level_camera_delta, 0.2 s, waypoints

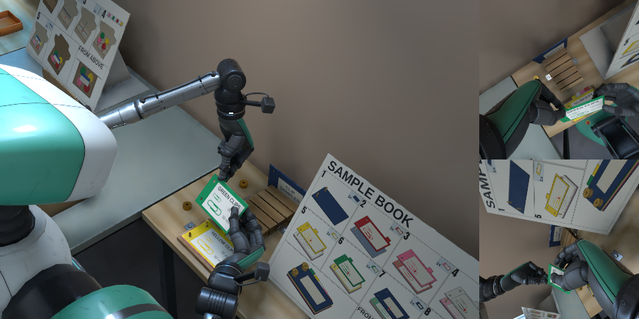R 35 869 776, -21 -27 94, 70 63 34, 17, tips 15 31 124, 21 63 126, 4 63 125, -12 64 122, -27 65 109. L 1 854 874, -40 71 -59, -57 -69 -45, 0, tips 15 -40 125, 16 -52 126, 6 -45 64, -10 -42 57, -22 -41 52. Base. Camera 1000, 3 68 74, 100 -4 0

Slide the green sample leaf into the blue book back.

R499500503500500500493t500504500i500495500m500496500r500495500l500496500 L500500500t501491497i501508498m500501501r500501501l501501501 B500499500
